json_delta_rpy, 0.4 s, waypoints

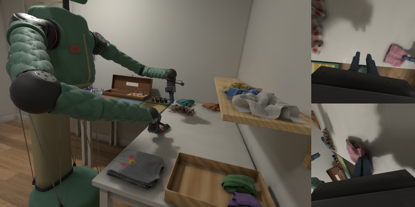R 670 68 806, 0 76 -65, 0 -65 -76, 3. L 680 355 917, 17 -14 -98, -2 -99 14, 20. Base. Camera 931 -849 1213, -29 92 -25, 94 32 8

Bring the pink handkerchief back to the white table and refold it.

{"right": {"position": {"x": -0.1, "y": 28.5, "z": 21.8}, "rotation": {"roll": -15.2, "pitch": 0.4, "yaw": 0.3}, "grip": 0.00}, "left": {"position": {"x": 0.1, "y": -0.2, "z": 0.1}}}
